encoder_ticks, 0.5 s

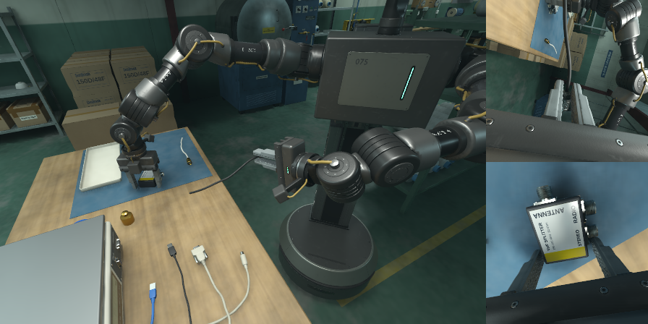R joints -67 133 7 61 -32 42 93, 517 -672 15, 0 0 -100, -37 93 0, 71. L joints 84 -12 -88 50 -29 51 -30, 505 -279 197, -45 -86 -23, -13 -19 97, 13. Torso joints 700. Camera 961 -152 513, -77 -29 -57, -34 94 -3
1291,3556,2126,2738,1679,2522,3102,71,3002,1911,1042,2611,1720,2625,1705,13,700

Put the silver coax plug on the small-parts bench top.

1340,3562,2104,2755,1654,2536,3088,73,3002,1913,1043,2615,1719,2623,1705,0,700
